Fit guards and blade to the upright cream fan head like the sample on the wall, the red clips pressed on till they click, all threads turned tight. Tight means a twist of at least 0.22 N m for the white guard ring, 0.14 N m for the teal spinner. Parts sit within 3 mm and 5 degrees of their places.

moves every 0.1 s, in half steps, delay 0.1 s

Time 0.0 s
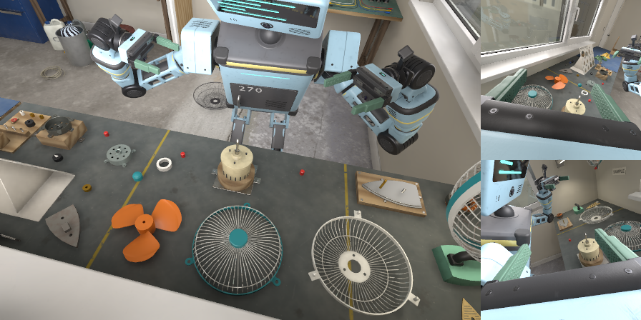C550 R452612438593516468466512407110e395671492 L565602385407514465465503594110e645665418

hold
B496501499
B484504495
B469507491
B455510487
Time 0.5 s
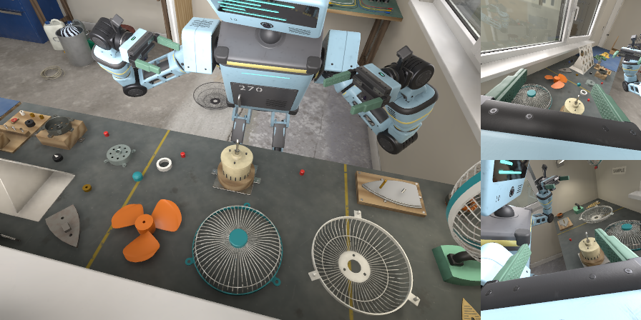C550 R453613441593516467465513407110e396671495 L565603387407514466466503594110e645665419

B446512485
B444513483
B447513484
B455511486
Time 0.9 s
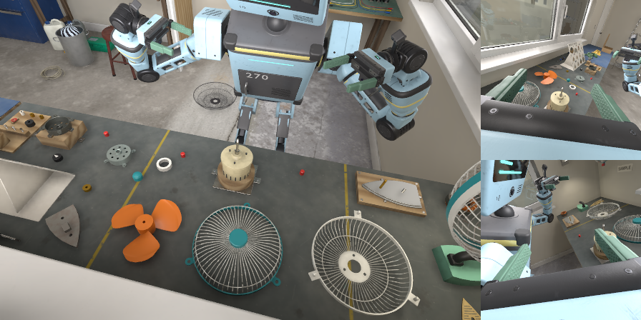C550 R459612468592516463461512409110e404671521 L569602409406514470470503595110e650665435

B467508490
B482504495
hold
hold
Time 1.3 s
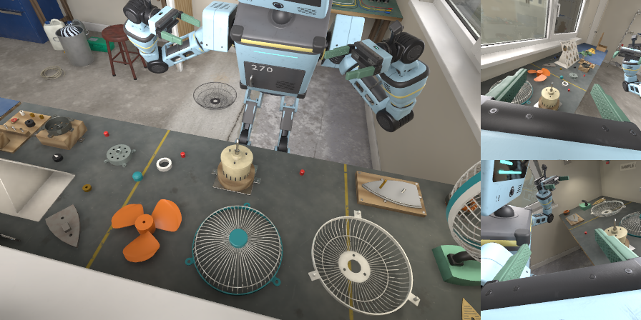C550 R463612482590516461459512410110e410671540 L572602421405513472472503596110e653665446

hold
hold
hold
hold
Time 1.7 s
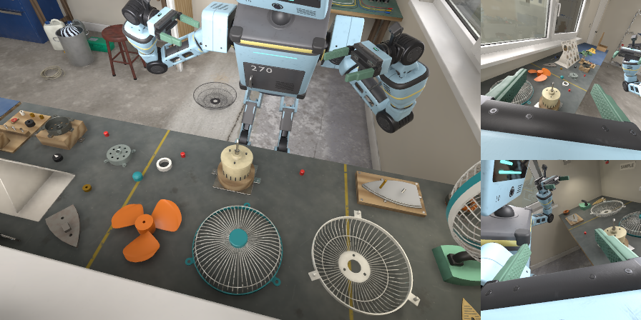C550 R462612481591516461459512410110e410671539 L571602419405514472472503596110e653665445

hold
L498518484499496496460
L498536466500490490460
L497558445498486484460
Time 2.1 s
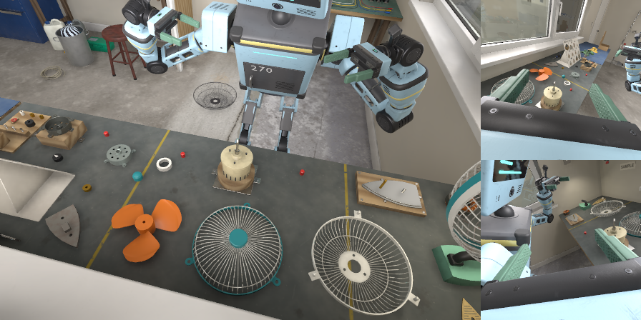C550 R462612481591516461459512410110e410671540 L571605417406515470471504595096e653665446

L495572429499482480460
L494580423499480478462
L494578423499478478500
L495580423501478477500
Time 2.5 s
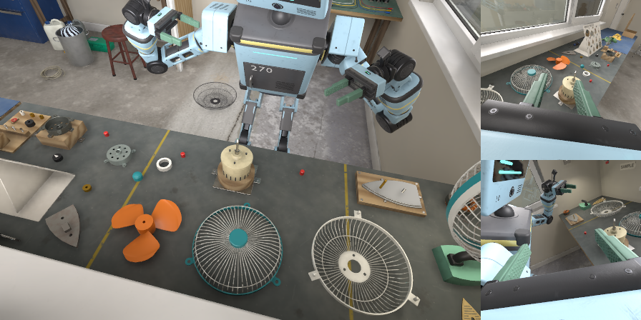C550 R462612481591516461459512410110e410671540 L570620402414529458459510591038e654667448

L497580422503478477500
L495580423503478477500
L496578425501480477500
L495578423503480477500
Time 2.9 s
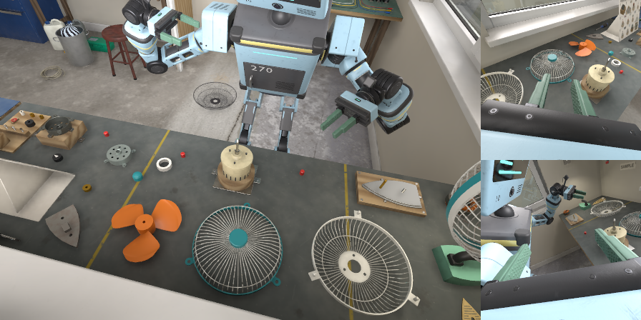C550 R463612481591516461459512410110e410671540 L569638386428543446448518584036e653669448

L496578425505478478500
L496578425505478478500e460512481
L496578425505478478500
L496578425505478478500
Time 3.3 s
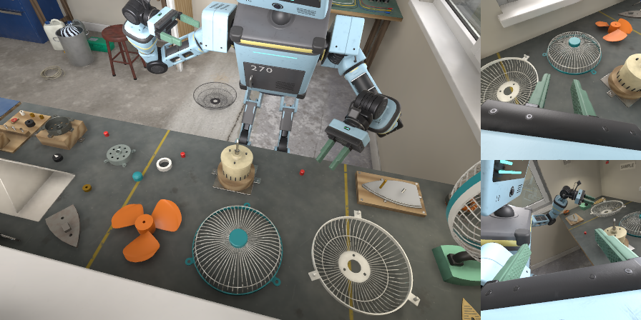C550 R463612481591516461459512410110e410670540 L568655370445556438440525576036e646670444

L498578424505478478500
L498578426507478480500
L497570431508480482500
L497558445506484484500
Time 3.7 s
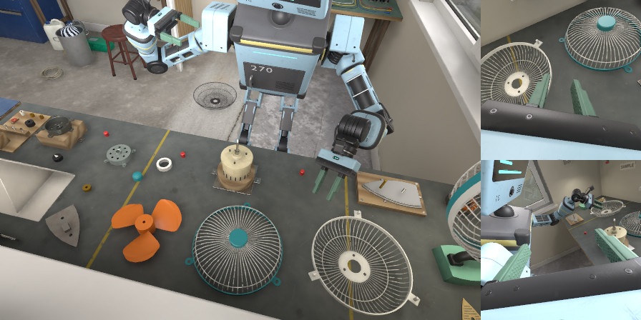C550 R463612481591516461459512410110e410671540 L568672354465566434433531567036e637671439

L499542461503488489500
L499520480502494493500
hold
hold
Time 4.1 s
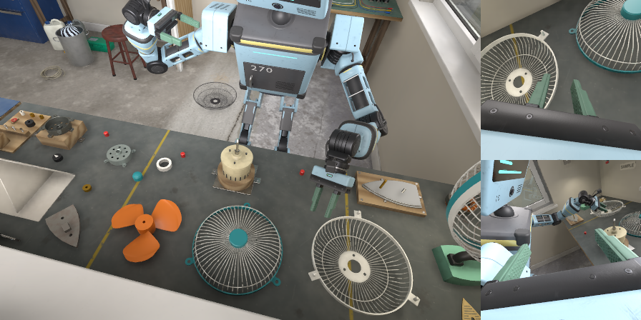C550 R462612481591516461459512410110e410671540 L568679347475570434431535563036e629670436

hold
L502516493
L505532486
L505546478
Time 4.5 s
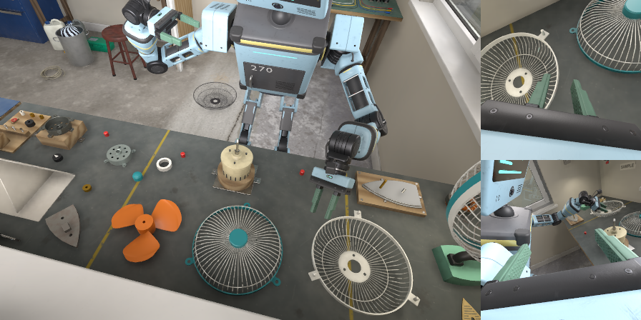C550 R462612481591516461459512410110e410671540 L568681346475570434431535563036e629670436

L502550473
L499550471
L498544474
L499534480
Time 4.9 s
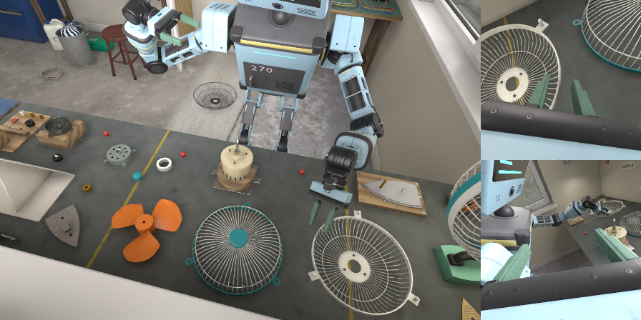C550 R462612481591516461459512410110e410671540 L568692340475571434431535564036e627673437

L499524486
L499512494
L500504498
hold
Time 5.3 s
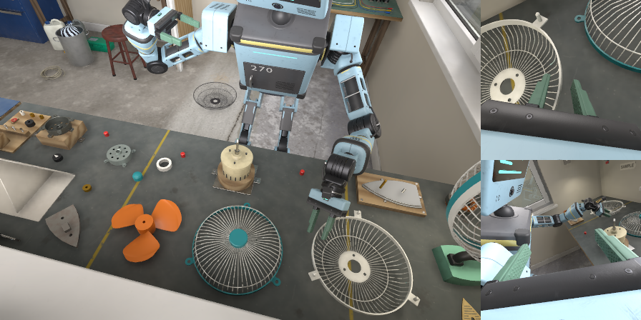C550 R462612481591516461459512410110e410671540 L568696338475570434431535563036e625673436

hold
L500500500500500500464
hold
hold
hold
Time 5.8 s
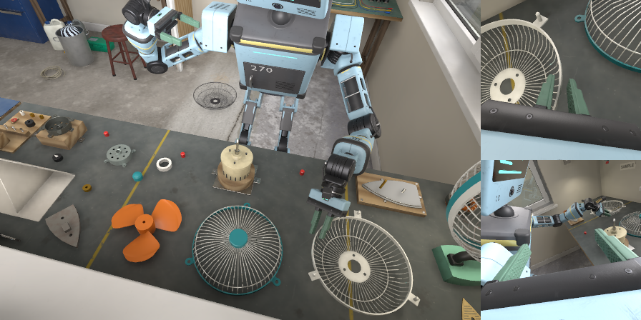C550 R462612481591516461459512410110e410671540 L568696338475570434431535563015e625673436

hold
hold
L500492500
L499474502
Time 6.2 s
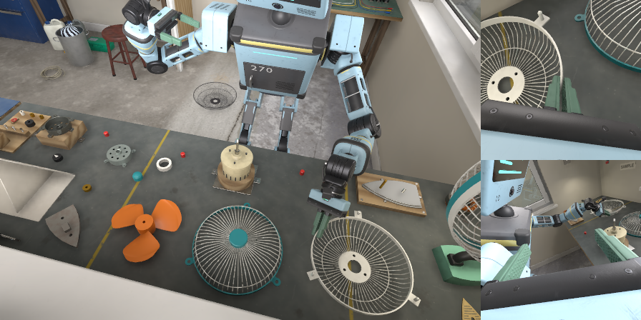C550 R462612481591516461459512410110e410671540 L568696338474571434431534564006e625673436

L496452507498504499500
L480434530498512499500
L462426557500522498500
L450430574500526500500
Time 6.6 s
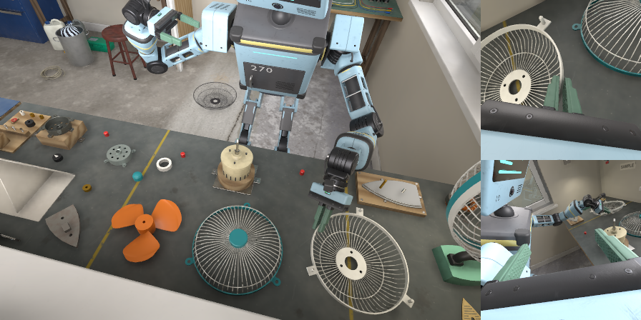C550 R462612481591516461459512410110e410671540 L567688340472570434433535566009e626671435

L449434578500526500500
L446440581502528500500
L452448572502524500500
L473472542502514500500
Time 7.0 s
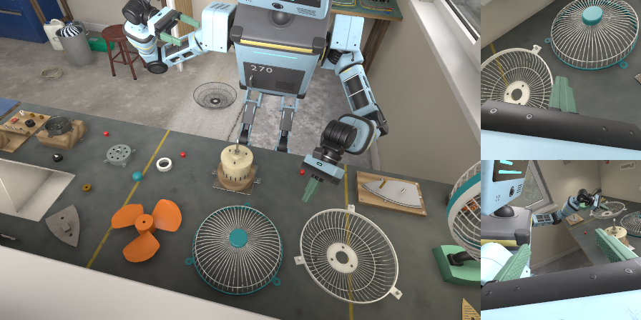C550 R462612481591516461459512410110e410671540 L556673356460570441447535577000e629669435

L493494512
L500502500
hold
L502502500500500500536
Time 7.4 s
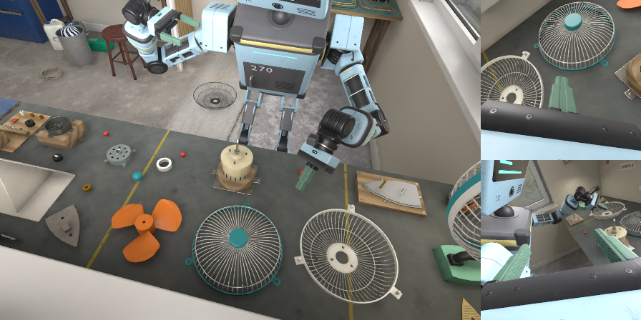C550 R463612481591516461459512410110e410671540 L552670362457571444452535581000e629668434

L513510495500494500500
L526522487500488500500
L540534480500482500500
L548542476500478500500
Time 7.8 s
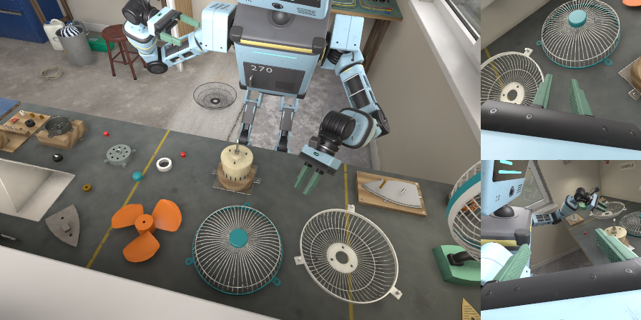C550 R462612481591516461459512410110e410671540 L555672360459571442449535579036e630669435

L542538479500480500500
L532528486500486500500
L517512492500492500500
hold
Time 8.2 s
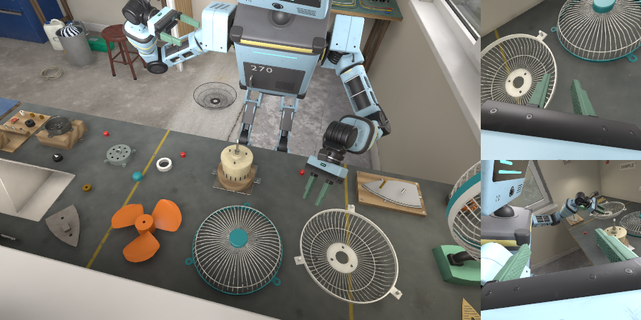C550 R463612481591516461459512410110e410671540 L563679356467571437439535571036e633672438

L500500500
hold
L500502498
L500514492
L496528484
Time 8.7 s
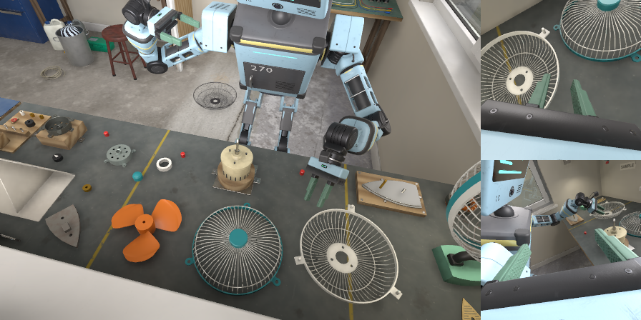C550 R462612481591516461459512410110e410671540 L564680356469571437438535570036e634672438

L494542477
L495548472
L495548472
L496544474
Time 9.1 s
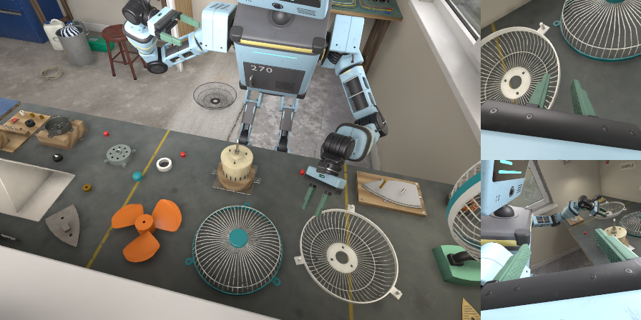C550 R462612481591516461459512410110e410671540 L564688351469571437438535570036e631674439

L497534480
L499524486
L499512494
hold
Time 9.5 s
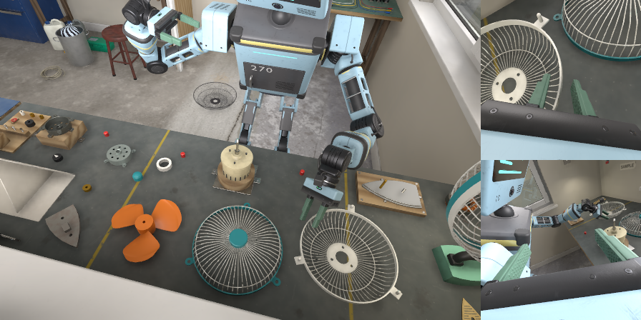C550 R462612481591516461459512410110e410671540 L563696347468571437438535570036e628675439

L500500500
hold
L500500500500500500464
hold
hold
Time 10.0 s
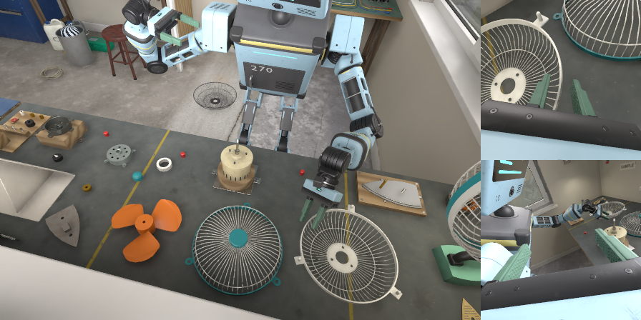C550 R462612481591516461459512410110e410671540 L563696347469571437438535570028e628675439

hold
hold
hold
L500494500
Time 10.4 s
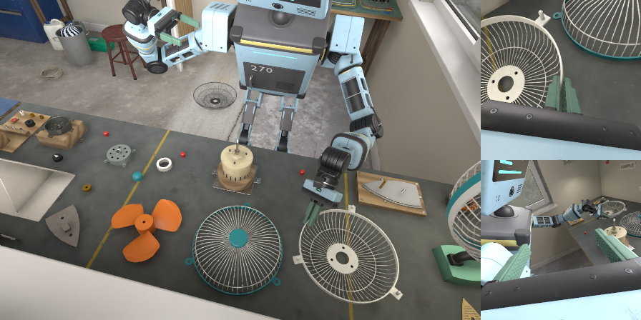C550 R462612481591516461459512410110e410671540 L563696347468571437438534570006e628675439

L500476500500502498500
L497452503500504498500
L488428517498510499500
L476416535498518499500
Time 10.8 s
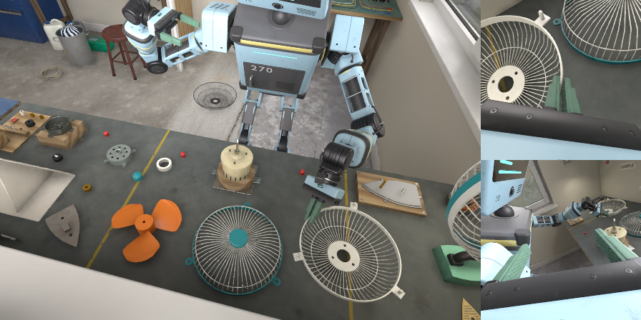C550 R463612481591516461459512410110e410671540 L562690347467572438439534572006e628673437

L465416552498524499500
L460424563498524499500
L456430571498524499500
L452436574500526500500
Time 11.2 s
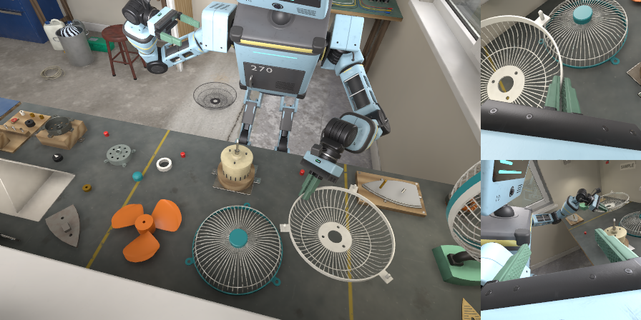C550 R463612481591516461459512410110e410671540 L554673359458571444452535580006e630668435

L449438576500526500500
L447442579498524499500
L449444578498524499500
L450446580500524500500e472488486
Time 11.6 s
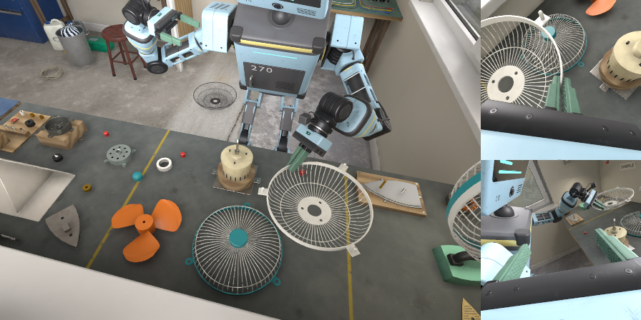C550 R462612481591516461459512410110e410671540 L543660375448571453467535588006e628664432

L450446580500524500500
L448448583498526500500
L448448581498526500500
L448452583498524500500
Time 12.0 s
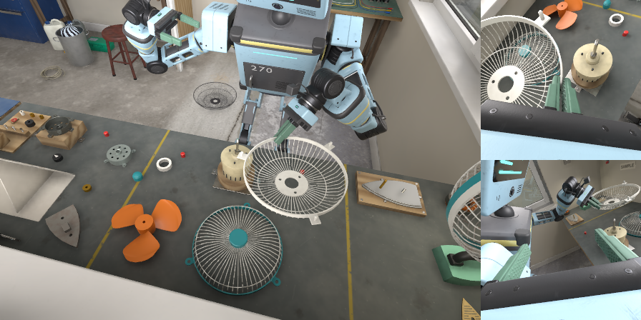C550 R462612481591516461459512410110e410671540 L532648393440571464484534593006e622661429

L448452583498524500500
L447454585498524500500
L445458588498524500500
L446462590498524500500
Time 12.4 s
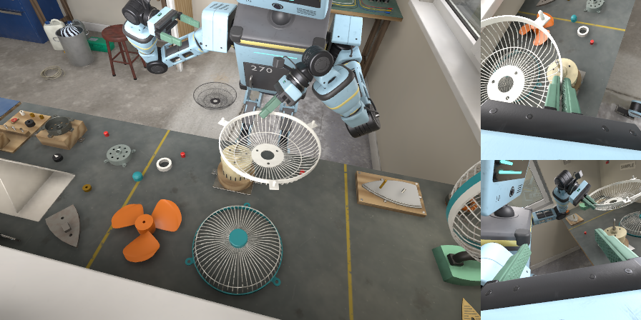C550 R463612481591516461459512410110e410671540 L521639411434571475500534594006e612655426

L447474587500524500500
L451488584500524500500
L463510560498520500500
L479524534498514500500e483526508
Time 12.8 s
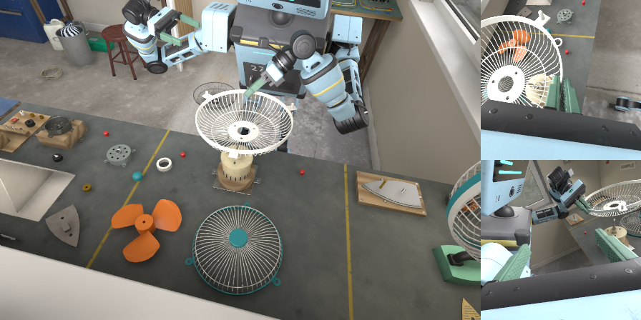C550 R462612481591516461459512410110e410671540 L510634429431571487517533593006e601651425

L493522514e494524508
Le500510502
L500500500496500501500
hold
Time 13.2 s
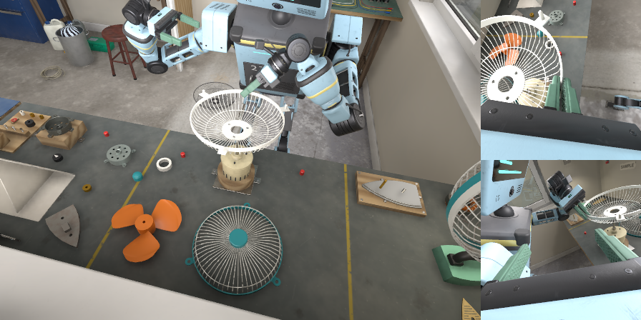C550 R463612481591516461459512410110e410671540 L508638432431571490521533592006e598654426

L501502498
L501520498502498501500
L500540498506496501500
L500562498506496501500
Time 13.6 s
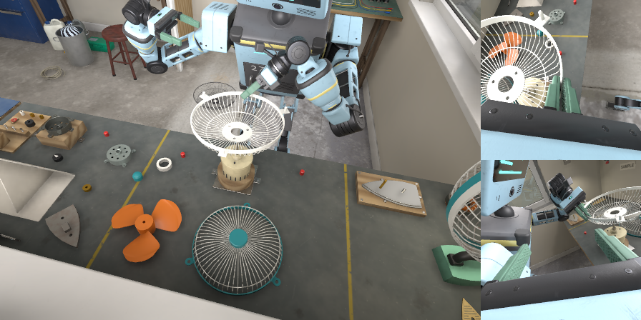C550 R462612481591516461459512410110e410671540 L508641432431571490520532593006e599656426

L500574500
L502572501500498500500
L502556500
L500538500
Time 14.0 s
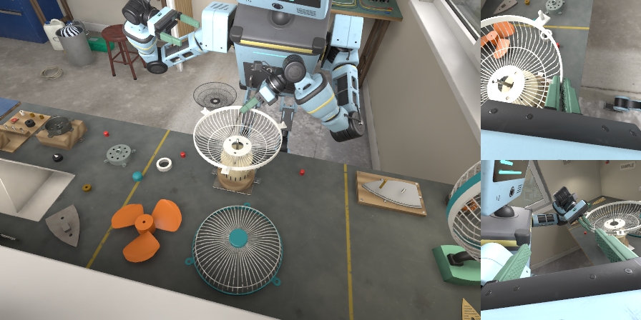C550 R463612481591516461459512410110e410671540 L508656432431572491518529594006e604666430

L500526500
L500512500
hold
hold
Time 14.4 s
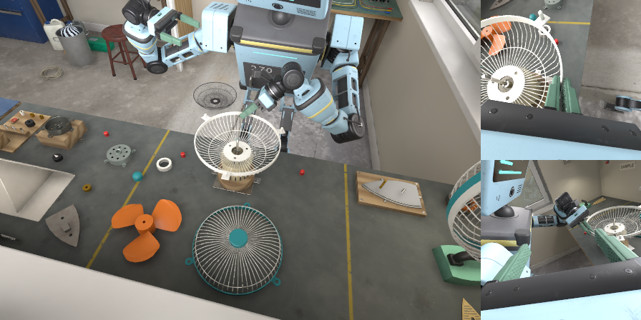C550 R462612481591516461459512410110e410671540 L508661432431572491518529594006e606670432

L500510500
L500520502
L500522502
L500518500
L501518498
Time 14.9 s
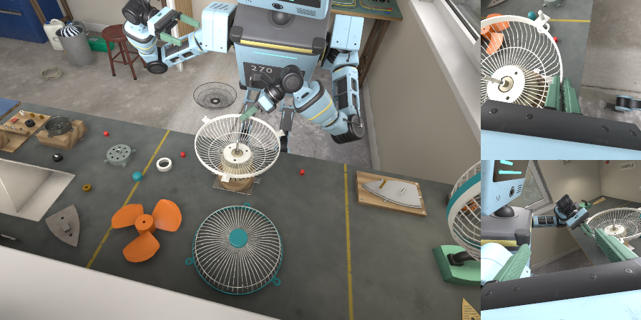C550 R462612481591516461459512410110e410671540 L508664432431572491518529594006e607672433

L502516500
L500508500
hold
hold
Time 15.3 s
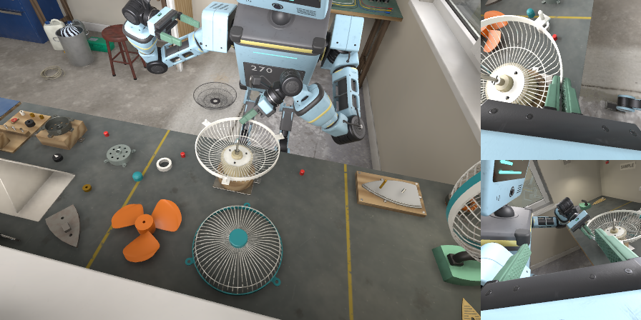C550 R463612481591516461459512410110e410671540 L508667432431572491518530594006e608673434

R500500500500500500468 L500500500500500500524
hold
hold
hold
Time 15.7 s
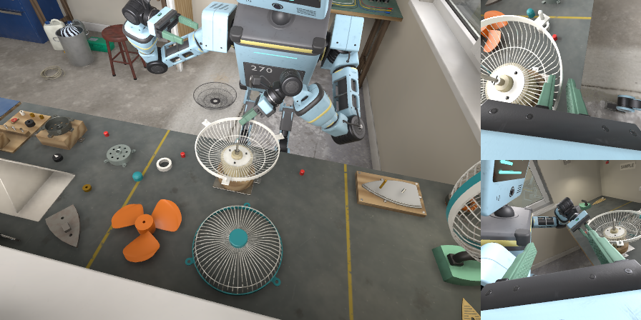C550 R462612481591516461459512410082e410671540 L508667432431572491518530594027e608673434

hold
hold
R495506489495500503500 L505490503
R486516468484500510500 L516472506
R476528444474498519500 L529450509502498500500
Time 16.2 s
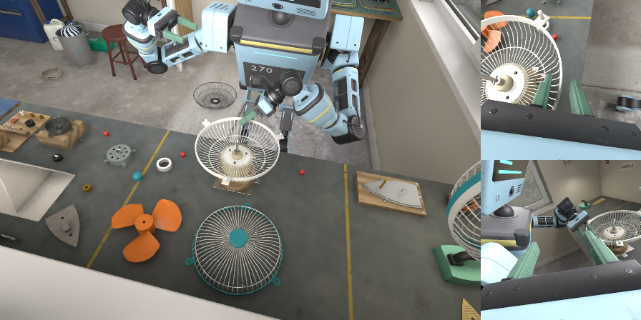C550 R462613480590516461459511410078e410671539 L509667432431572491518530594030e608673434

R471542423464498527500 L544434510502494500500
R470554411459496535500 L557434496504484501500
R475562407458492537500 L566452476506472501500e533478492
R481566408461490541500 L572466460508466500500e541486498
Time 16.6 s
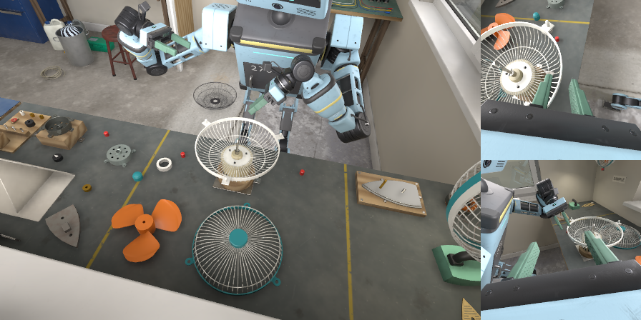C550 R457621465588523458462481410078e409670534 L518654433431572488512528595030e611667430

R486570409463488542500 L576474450508464500500
R491574414464484546500 L578478448509464502500
R496578417466480547500e508500440 L576480448507466502500
R498584418467476549500e513502435 L575480446507464502500e574470507
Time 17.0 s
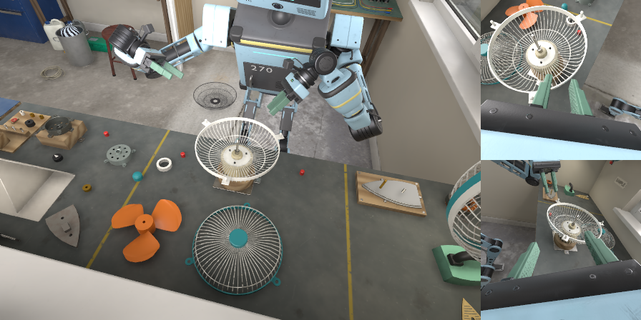C550 R454636446583537459483447417078e409669524 L533648424435572475487522597030e622664431

R499586422470472553500e514500433 L575482446507464502500e574466509
R499586430472468554500 L577482446507464504500e563476513
R499582438476464553500 L575482446507464504500
R497578447479462550500 L575484446507464504500
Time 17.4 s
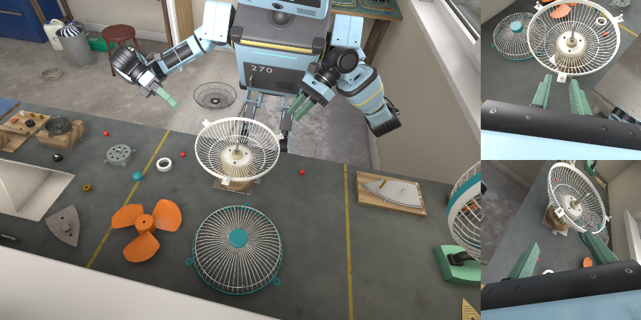C550 R453654430573558465523431432078e412669510 L550643412442572462461517591030e636659433

R496574451481462550500 L577484444505464505500
R492568461485462549500 L577484444505464505500
R489562466489460548500e509476461 L577482446505464505500
R485556471491458546500e504468464 L577482446504462507500
